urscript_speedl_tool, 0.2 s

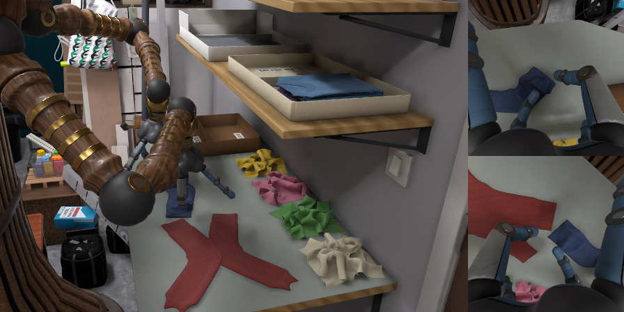R -136 669 1162, 0 100 0, -3 0 100, 50, tips 0 -35 179, 146 0 157, -1 35 178, -146 0 157. L -272 683 1444, -10 99 7, -82 -12 56, 50, tips 0 35 179, 146 0 158, 0 -35 179, -146 0 157. Camera 1552, 1 41 91, 100 -3 0

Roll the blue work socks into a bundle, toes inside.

speedl(in_tool([0.000, 0.000, 0.000, 0.00, 0.00, 0.00]), a=5) # right
rq_move(190) # right
set_thumb([0.000, 0.000, 0.000]) # right
set_index([0.000, 0.000, 0.000]) # right
set_middle([0.000, 0.000, 0.000]) # right
set_ring([0.000, 0.000, 0.000]) # right
speedl(in_tool([-0.002, 0.039, 0.009, 0.48, -0.01, 0.00]), a=5) # left
rq_move(190) # left
set_thumb([0.000, 0.000, 0.000]) # left
set_index([0.000, 0.000, 0.000]) # left
set_middle([0.000, 0.000, 0.000]) # left
set_ring([0.000, 0.000, 0.000]) # left
